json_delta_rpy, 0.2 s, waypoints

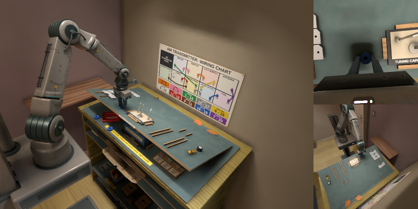R 509 122 989, 0 1 -100, 3 -100 -1, 32. Base. Camera -74 -739 1700, 59 58 -56, 73 -68 7

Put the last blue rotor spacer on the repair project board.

{"arm": {"position": {"x": 0.0, "y": 0.0, "z": 10.0}, "rotation": {"roll": 0.1, "pitch": 0.0, "yaw": 0.0}, "grip": 0.26}, "base": {"forward": 0.2, "left": 0.0, "turn_left": 0.0}}
